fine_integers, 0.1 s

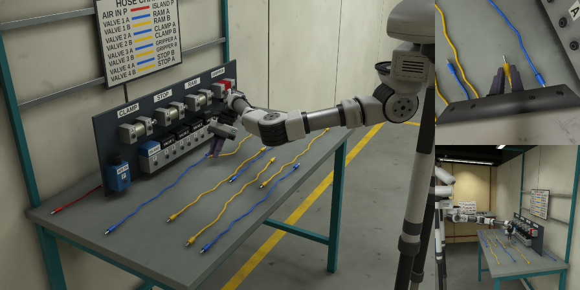R 851 79 43, 13 49 -86, 97 -24 1, 14. Base. Camera -54 1337 769, 53 -75 -41, -83 -56 -4
85146,7949,4262,-21671,-17037,-5980,1374,0,0,0

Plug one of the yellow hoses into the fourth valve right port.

85295,5873,5266,-23200,-15441,-6262,4,-6,20,2
